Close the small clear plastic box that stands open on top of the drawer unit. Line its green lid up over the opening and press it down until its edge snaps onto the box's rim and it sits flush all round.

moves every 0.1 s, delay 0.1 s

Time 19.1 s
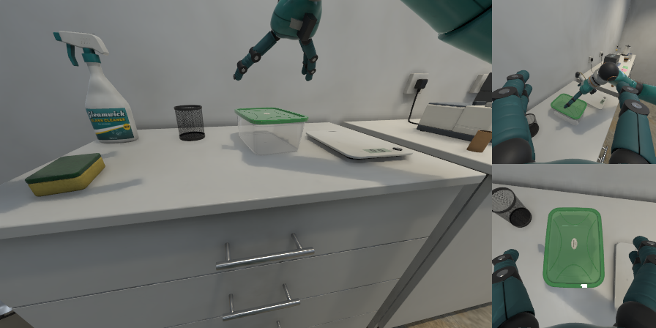C526 R518497357481576562594496534126t500410636i512589637m488589637e588493301 L472439311570507571571504430126t500575645i512426647m488426647e395500266

R504488486e511484500
R503493492e507489499
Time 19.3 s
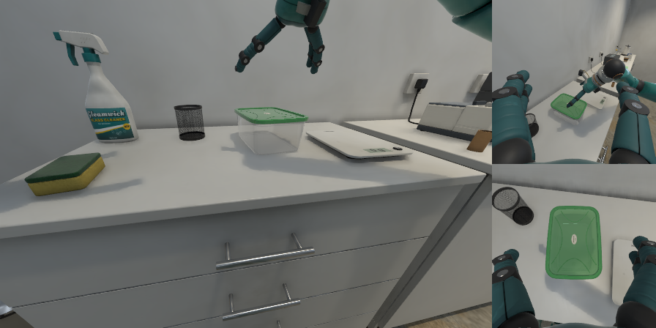C526 R519494354481576562594496534126t500410636i512589637m488589637e591490301 L472439311570507571571504430126t500575645i512426647m488426647e395500267

Re503496500
hold
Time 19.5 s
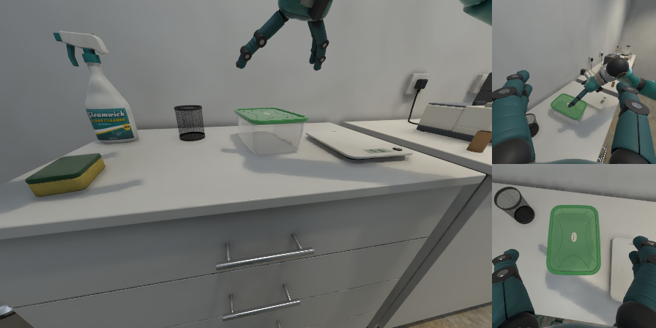C526 R519493353481576562594496534126t500410636i512589637m488589637e592487301 L472439311570507571571504430126t500575645i512426647m488426647e395500266

hold
R500499500
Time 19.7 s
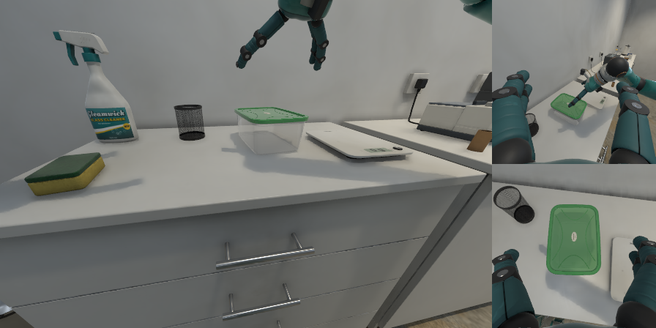C526 R519493353481577561594496534126t500410636i512589637m488589637e593487301 L472439311570507571571504430126t500575645i512426647m488426647e395500267

hold
hold
